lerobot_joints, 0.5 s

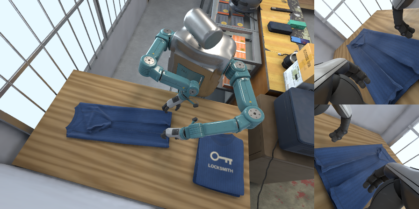R joints 109 -6 -99 102 76 -111 148, 422 28 114, 0 0 -100, 73 -69 0, 50, tips 15 15 124, 21 79 125, 4 79 126. L joints 103 39 -96 88 105 -51 -23, 576 118 114, 0 0 -100, -40 92 0, 49, tips 15 -15 124, 21 -79 125, 4 -79 125. Torso joints 228. Base. Camera 894 187 1045, -43 -24 -87, -55 83 4
{"right_j1.pos": 108.8, "right_j2.pos": -5.8, "right_j3.pos": -99.0, "right_j4.pos": 101.9, "right_j5.pos": 76.4, "right_j6.pos": -111.0, "right_j7.pos": 148.3, "right_grip.pos": 52, "right_thumb_x.pos": 15.1, "right_thumb_y.pos": 14.6, "right_thumb_z.pos": 124.2, "right_index_x.pos": 21.0, "right_index_y.pos": 79.1, "right_index_z.pos": 125.1, "right_middle_x.pos": 3.9, "right_middle_y.pos": 79.5, "right_middle_z.pos": 125.5, "left_j1.pos": 103.1, "left_j2.pos": 39.0, "left_j3.pos": -95.6, "left_j4.pos": 87.9, "left_j5.pos": 104.8, "left_j6.pos": -50.7, "left_j7.pos": -22.8, "left_grip.pos": 51, "left_thumb_x.pos": 15.3, "left_thumb_y.pos": -14.7, "left_thumb_z.pos": 124.2, "left_index_x.pos": 20.8, "left_index_y.pos": -78.8, "left_index_z.pos": 125.2, "left_middle_x.pos": 4.1, "left_middle_y.pos": -78.9, "left_middle_z.pos": 124.8, "t1.pos": 228.0, "forward.pos": 0.0, "left.pos": 0.0, "turn_left.pos": 0.0}

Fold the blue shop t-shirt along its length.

{"right_j1.pos": 100.2, "right_j2.pos": -6.4, "right_j3.pos": -100.7, "right_j4.pos": 100.6, "right_j5.pos": 67.1, "right_j6.pos": -113.4, "right_j7.pos": 148.4, "right_grip.pos": 52, "right_thumb_x.pos": 15.2, "right_thumb_y.pos": 14.3, "right_thumb_z.pos": 124.2, "right_index_x.pos": 21.0, "right_index_y.pos": 79.3, "right_index_z.pos": 125.1, "right_middle_x.pos": 4.0, "right_middle_y.pos": 79.5, "right_middle_z.pos": 125.5, "left_j1.pos": 97.7, "left_j2.pos": 38.4, "left_j3.pos": -96.3, "left_j4.pos": 86.5, "left_j5.pos": 103.2, "left_j6.pos": -45.0, "left_j7.pos": -25.2, "left_grip.pos": 51, "left_thumb_x.pos": 15.4, "left_thumb_y.pos": -14.4, "left_thumb_z.pos": 124.2, "left_index_x.pos": 20.8, "left_index_y.pos": -79.1, "left_index_z.pos": 125.2, "left_middle_x.pos": 4.1, "left_middle_y.pos": -79.0, "left_middle_z.pos": 124.8, "t1.pos": 228.0, "forward.pos": 0.0, "left.pos": -0.1, "turn_left.pos": 0.0}
